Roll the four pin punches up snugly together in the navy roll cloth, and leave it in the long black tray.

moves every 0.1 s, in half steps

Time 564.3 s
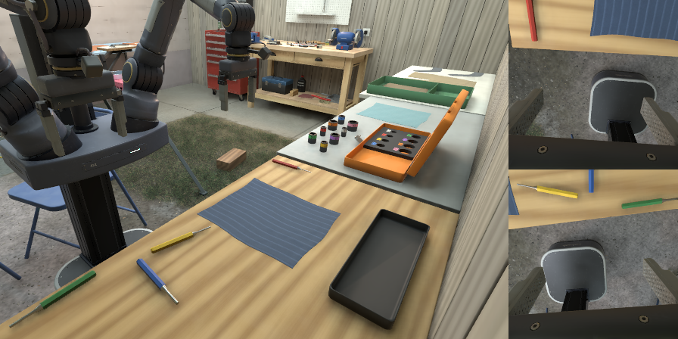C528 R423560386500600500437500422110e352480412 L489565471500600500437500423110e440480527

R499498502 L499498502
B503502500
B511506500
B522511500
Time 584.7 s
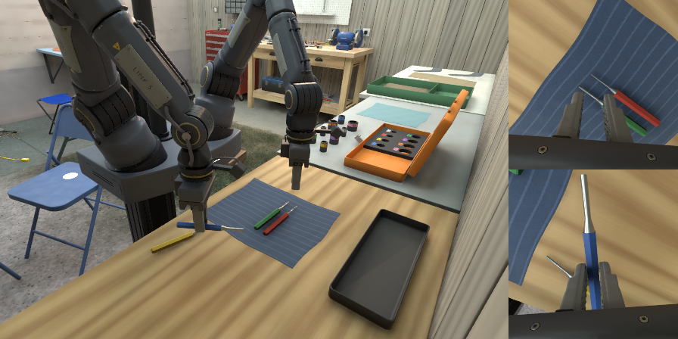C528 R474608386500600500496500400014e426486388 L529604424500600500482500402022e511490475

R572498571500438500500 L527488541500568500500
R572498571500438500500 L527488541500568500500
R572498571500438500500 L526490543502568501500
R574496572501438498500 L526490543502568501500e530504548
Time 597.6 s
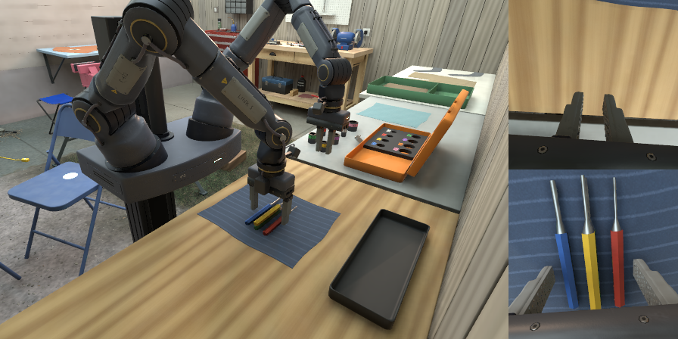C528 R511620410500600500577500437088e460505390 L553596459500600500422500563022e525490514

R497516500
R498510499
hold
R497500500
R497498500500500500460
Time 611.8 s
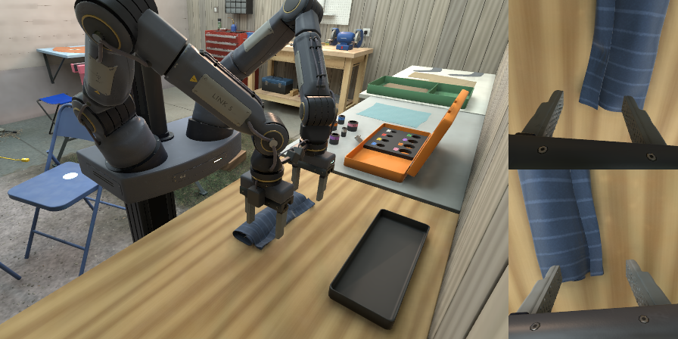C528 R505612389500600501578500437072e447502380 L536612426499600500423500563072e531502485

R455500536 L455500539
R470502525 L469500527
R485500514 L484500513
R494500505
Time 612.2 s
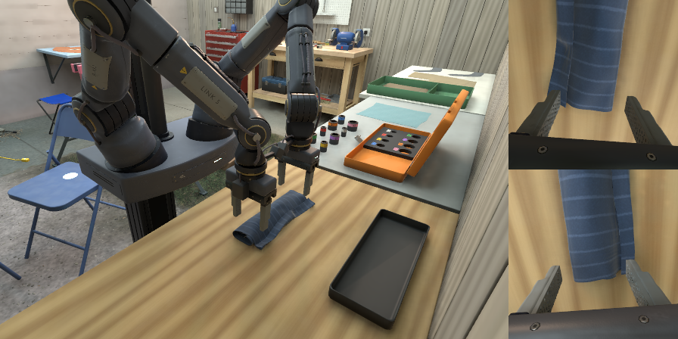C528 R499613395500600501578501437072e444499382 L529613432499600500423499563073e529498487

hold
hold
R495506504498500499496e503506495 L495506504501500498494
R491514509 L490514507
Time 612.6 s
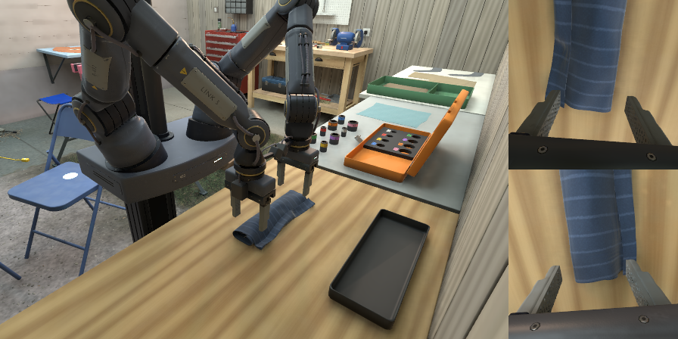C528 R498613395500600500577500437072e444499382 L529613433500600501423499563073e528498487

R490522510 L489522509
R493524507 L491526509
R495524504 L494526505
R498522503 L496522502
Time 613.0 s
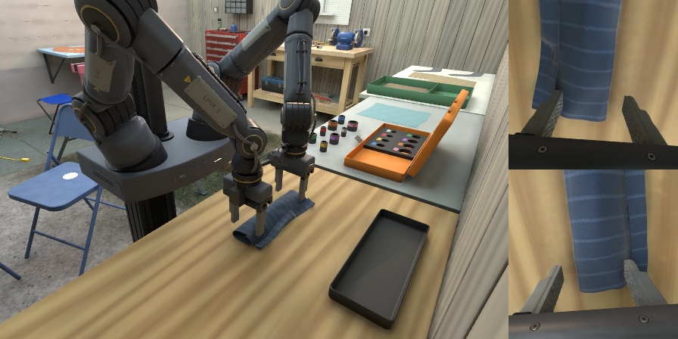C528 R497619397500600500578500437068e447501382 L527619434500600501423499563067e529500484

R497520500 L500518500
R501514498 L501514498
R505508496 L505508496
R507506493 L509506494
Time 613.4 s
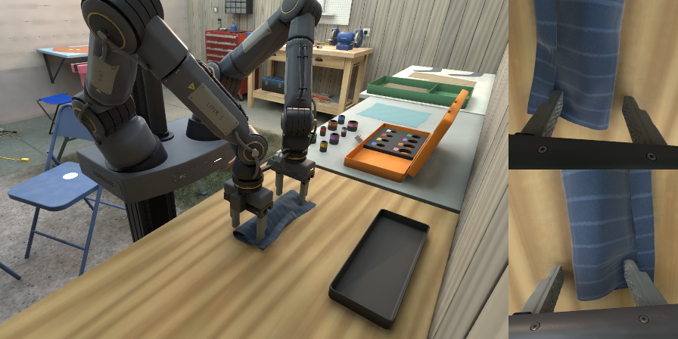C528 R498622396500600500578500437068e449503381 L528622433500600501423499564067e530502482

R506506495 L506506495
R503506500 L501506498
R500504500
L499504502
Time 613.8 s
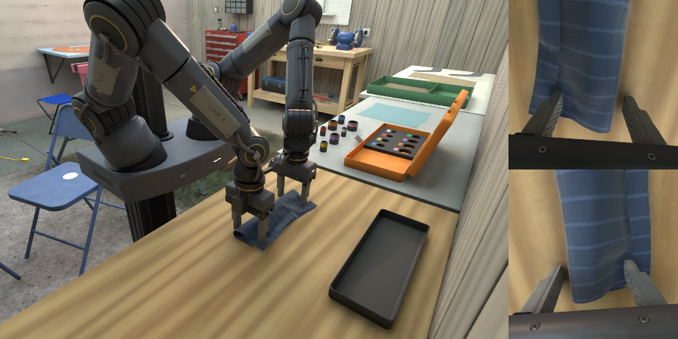C528 R498623395501600500577500437068e450504381 L528623433500600500423500563066e530503481

hold
R499502502499500502460 L499504502500498500460
R499502502499500502460 L499504502500498500460
R497502500500500500460 L499504502500500500460
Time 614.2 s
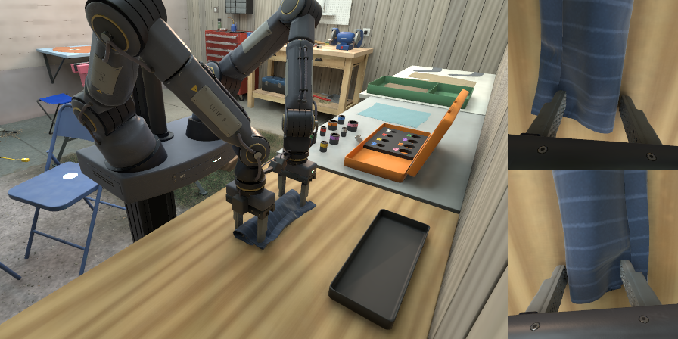C528 R499623395501600499578499437053e450504381 L529623432501600500422501563053e530502481

R496502502502500501460 L498504503500502503460
R496502502502500501490 L495504504500500503490
R496502502502500501490 L497504505502500501490
R496502502500500500490 L497504505502500501490
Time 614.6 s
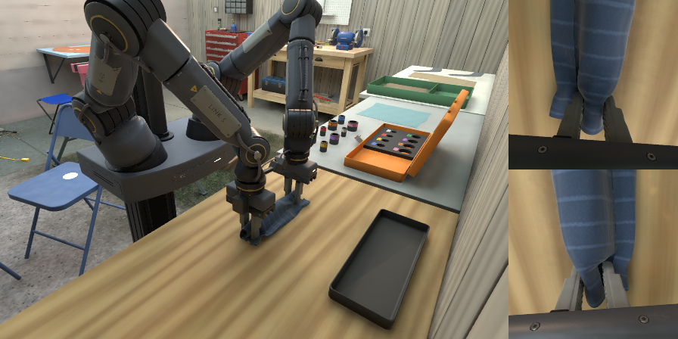C528 R499623395501600500577499437020e450504381 L529623432501600499423501563021e530503481

R496502502499500502490
hold
R494504501
hold
R494502501502500501494 L497506505502500501494
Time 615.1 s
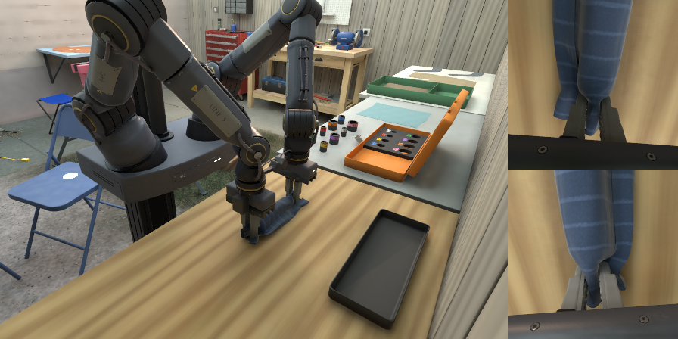C528 R499623395501600499578499437012e450504381 L529623432500600499423501563013e530503481

R494502501502500501494 L497506505502500501494
hold
hold
hold
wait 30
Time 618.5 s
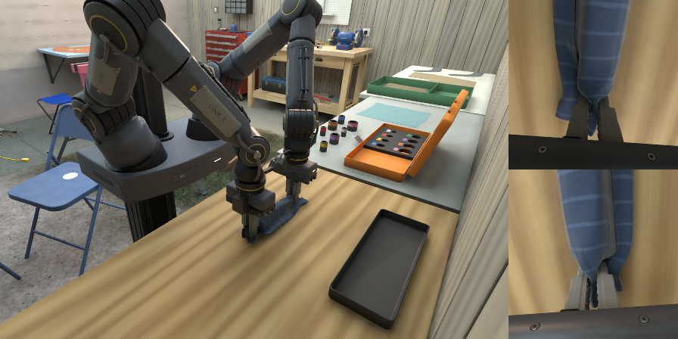C528 R499623395501600500578499437008e450504381 L529623432500600499423501563009e530503481

hold
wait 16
R499498502500500500500 L499498502500500500500
hold
R497500500
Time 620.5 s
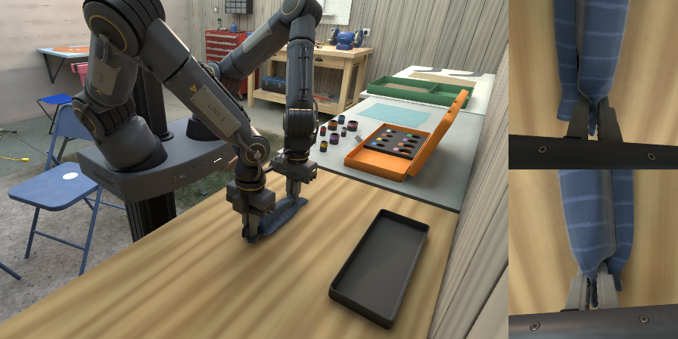C528 R499622396501600500578499437008e450504381 L529622432500600499423501563008e530502482

L499502502
hold
R499498502 L499498502
hold
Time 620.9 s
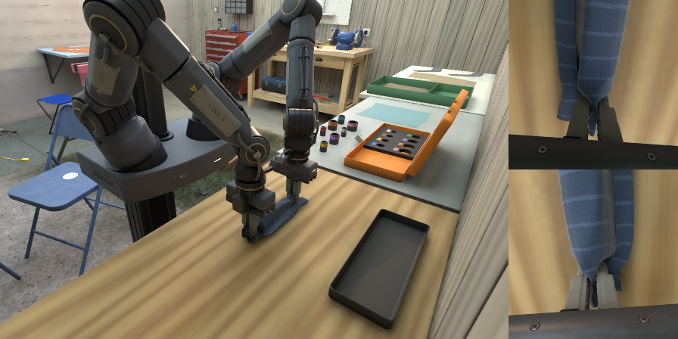C528 R499622396501600500578500437008e450504381 L529622432500600499423501563008e530502482

hold
hold
L499500502500500500497
hold
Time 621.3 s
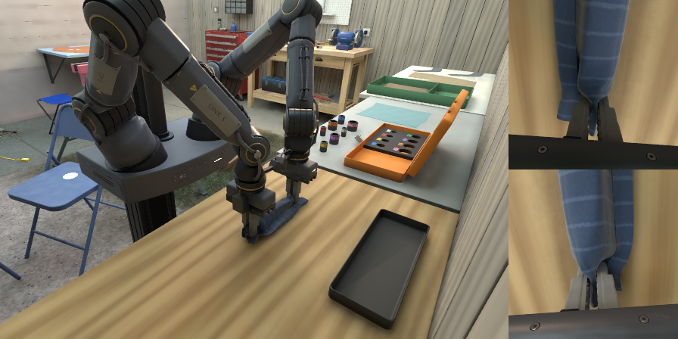C528 R499622396501600500578500437007e450504381 L529622432500600499423500563008e530502482

hold
L499500502500500500504
hold
hold
hold
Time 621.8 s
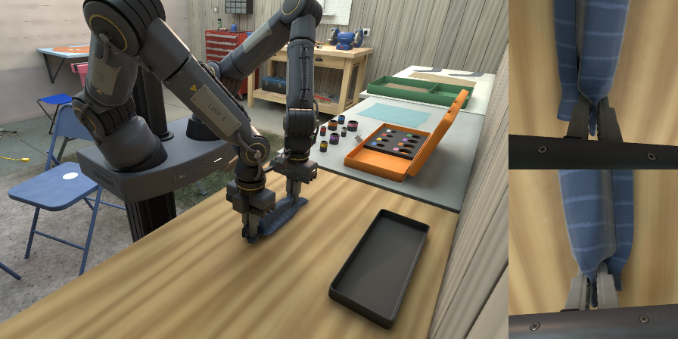C528 R499622396501600500578500437007e450504381 L529622432500600499423500563008e531503482

hold
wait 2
R497500500500500500506 L499500502500500500510
L499500502500500500505
hold
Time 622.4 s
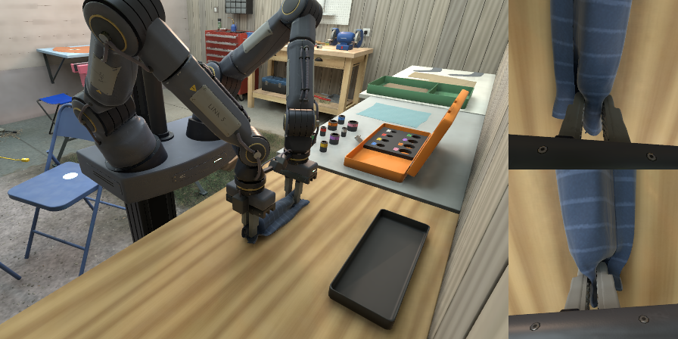C528 R499622396501600500578500437007e450504381 L529622432500600500423500563018e531503482

hold
L497498500498500499493
R500500500500500500497 L497498500498500499493
hold
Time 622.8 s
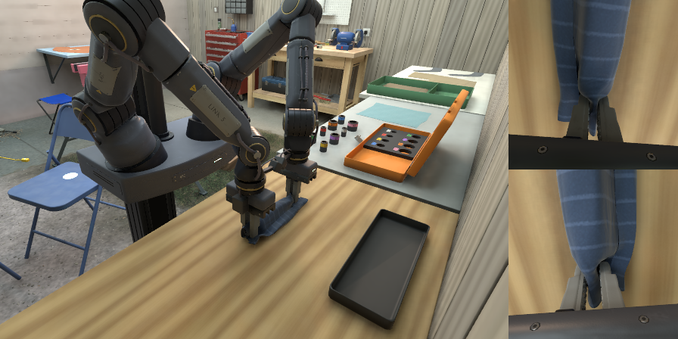C528 R499622395501600500578500437014e450504381 L529622432500600499423501563008e530502482

R499500502500500500509 L499500502500500500505
hold
hold
hold
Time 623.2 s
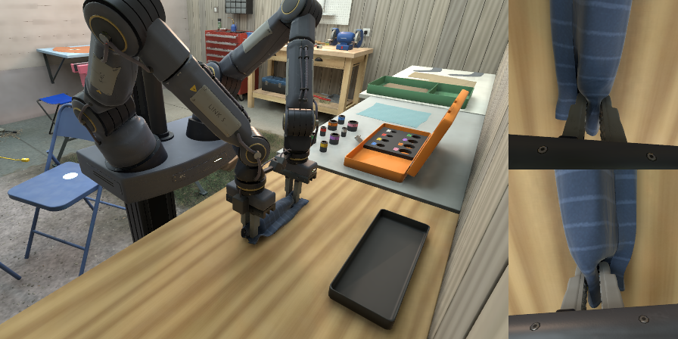C528 R499622396501600500578500437013e450504381 L529622432500600499423501563013e530502482

hold
L500498500
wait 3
R499498502500500500494 L499498502500500500493
R499498502500500500494 L499498502500500500493
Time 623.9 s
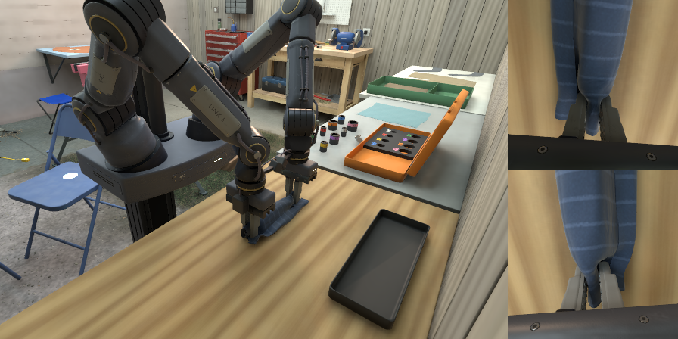C528 R499622396501600500578500437013e450504381 L529622432500600499423501563013e530502482

R500498500498500499494 L499500502500500500493
hold
R497500500500500500500
hold
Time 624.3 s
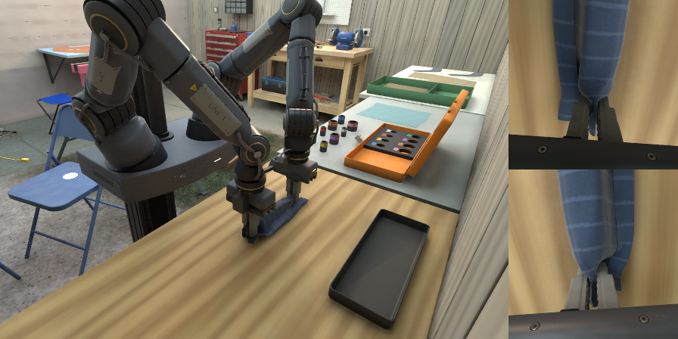C528 R499622396501600500578499437008e450504381 L529622432500600499423501563008e530502482

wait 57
R499500502500500500497
hold
hold
hold
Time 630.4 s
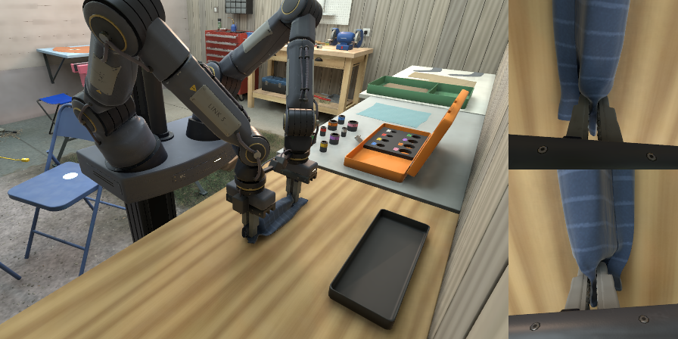C528 R499622396501600500578499437007e450504381 L529622432500600499423501563008e530502482

R497494500499500502500 L498494503503500500500
R496486499 L497486505
R496470499 L497474505
R496454499 L498456503
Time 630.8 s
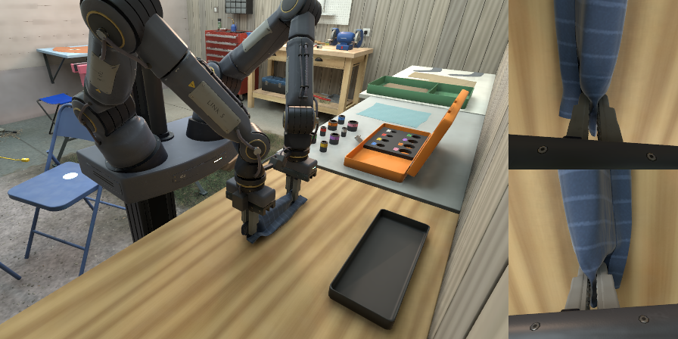C528 R499621395500600500577500437007e448502381 L529621432500600500423500563008e530501483

R498446499 L500446500
R504442498 L504442498
R514442490498500499500 L513446492498498499500
R529452479495500497500 L527454482498498496500
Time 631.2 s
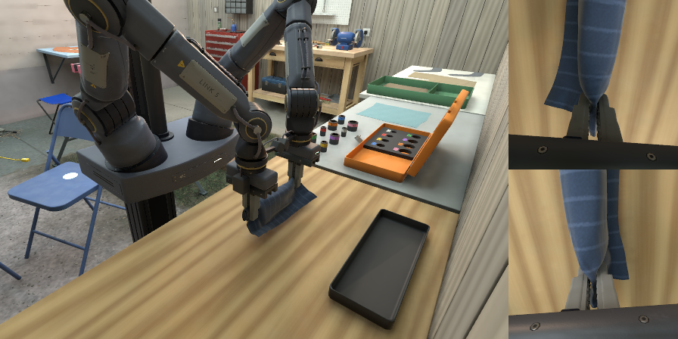C528 R500608394501600499578499437007e442497383 L530608432501600500422501563008e527496489

R545468471495500494500 L541468473496498495500
R555486463493498493500 L553484467495500494500
R558498460493498493500 L557498465494500491500
R560502457493498493500 L561502460493498490500
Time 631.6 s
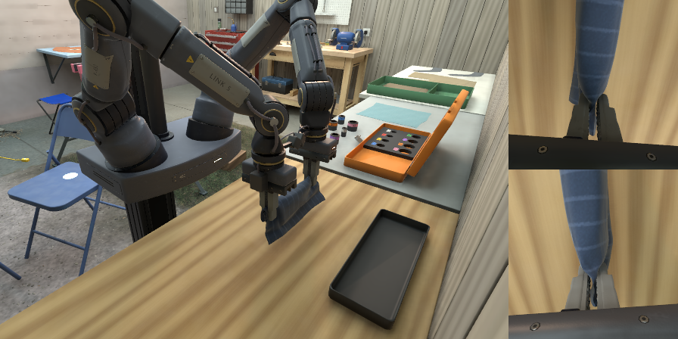C528 R511604387505600495578493438007e445499383 L541605425505600496422506562008e528497488

R559502458494498491500 L561502460493498490500
R559502458493498490500 L561502462494498491500
R559502458493500490500 L558504463494498491500
R558502460491500491500 L555504463494498491500
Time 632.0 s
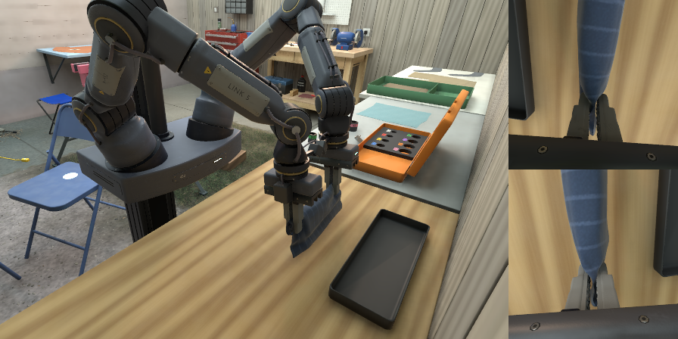C528 R524605378511599491578485439007e451505381 L554606416511599492422514561008e531502483

R549500466493500493500 L549502469494498491500
R539500473495498494500 L539500476495498494500
R522498483 L522498486496500495500
hold
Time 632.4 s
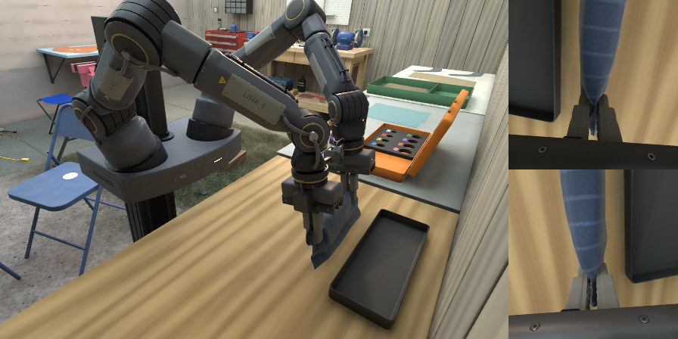C528 R533606372515598487578481440007e456509381 L562607410516598489422519560008e533506480

R500496500
hold
hold
hold
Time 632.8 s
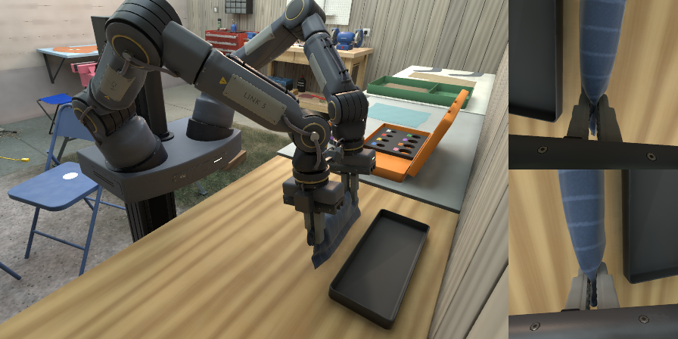C528 R533606372515598487578480440007e456509381 L562606410516598489422520560008e533506480

R497496500
L500498500
R507496493 L509498494
R520498485500500497500 L520498485
R536502474 L536500474
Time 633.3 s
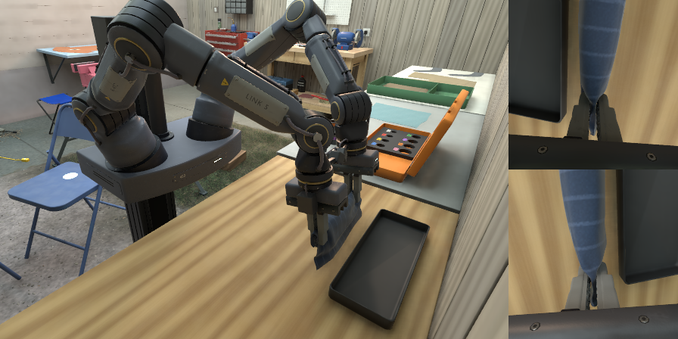C528 R535606370516598487578480440007e457511381 L565606409516598489422520560008e533508479

R547502465 L548502463497500500500
R553502459 L553504459
R551504463500500497500 L551506463498500499500
R546508466 L544508465
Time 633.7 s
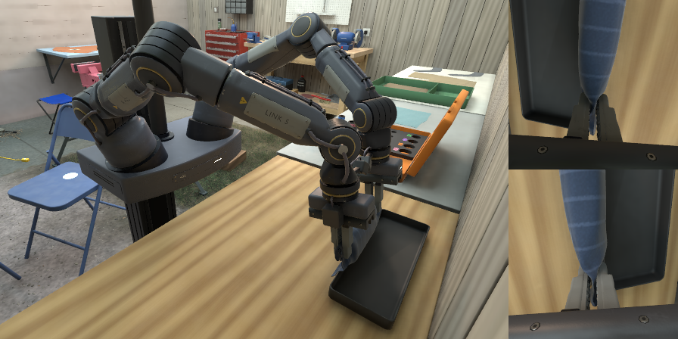C528 R545607363516598487577480440007e464521380 L574608401516598488422520559008e537518473

R539514469 L539512469
R533518474 L534518473
R527522480 L527524480
R522524483 L522526483
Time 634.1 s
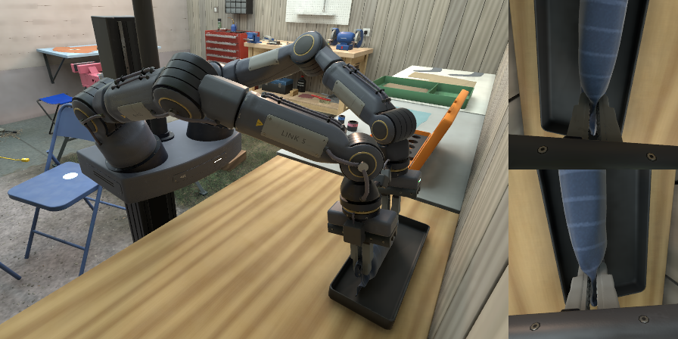C528 R554612356517598488577479440007e471532382 L583612394516598488422520560008e538528466

R519526484 L520526485
R516524484 L519524487
R514520488 L515520489
R514518490 L513518489
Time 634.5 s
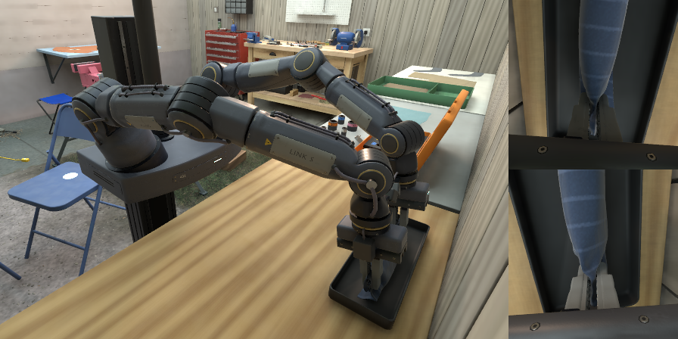C528 R558618353517598487577479440007e475541384 L588618391516598488422520559008e538537462

R514516490 L513516489
R507510493 L507510493
hold
L499500502
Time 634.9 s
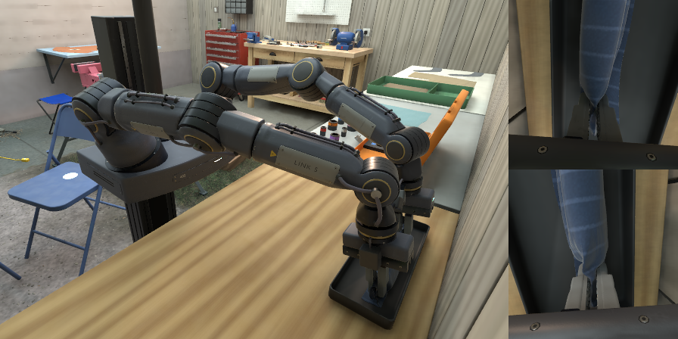C528 R561620351517598487577479440007e478548387 L590620389516598487422520559008e537542459

hold
R496496502 L499498502
hold
hold
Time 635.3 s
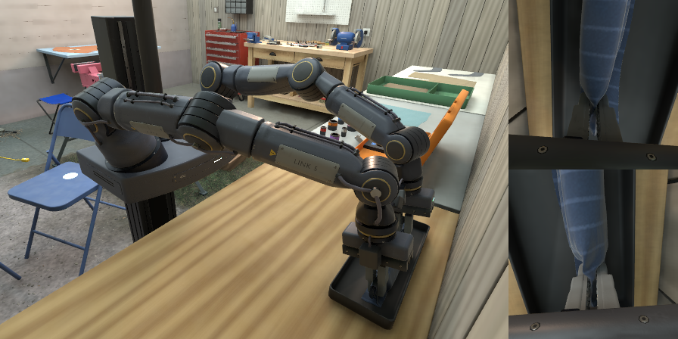C528 R560620351517598487577479440007e478548387 L590620389516598487422520559008e537542459

L496498502
R497498500500500500517 L496498502500500500517
R497500500 L499500502
L499500502
